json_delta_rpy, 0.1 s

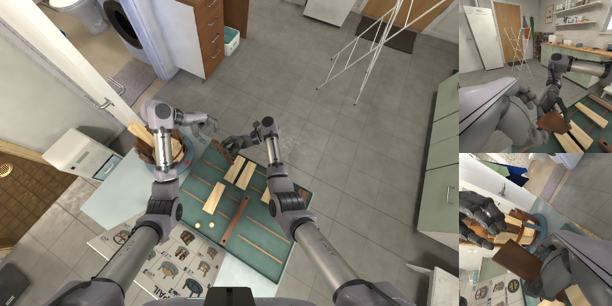R 483 24 179, -72 70 -4, 59 57 -57, 43, tips 15 18 124, 23 77 126, 5 76 125, -12 43 56, -28 40 51. L 522 79 262, -39 -43 -82, -71 70 -3, 50, tips 15 -14 124, 23 -79 125, 5 -79 125, -11 -40 66, -27 -38 59. Base. Head 0 69. Camera 216 0 856, 36 0 -93, 0 -100 0

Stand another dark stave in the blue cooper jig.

{"right": {"position": {"x": -0.3, "y": 0.9, "z": -0.1}, "grip": 0.30}, "left": {"position": {"x": -0.8, "y": -0.9, "z": -1.1}, "rotation": {"roll": -0.1, "pitch": 0.0, "yaw": -0.2}}}
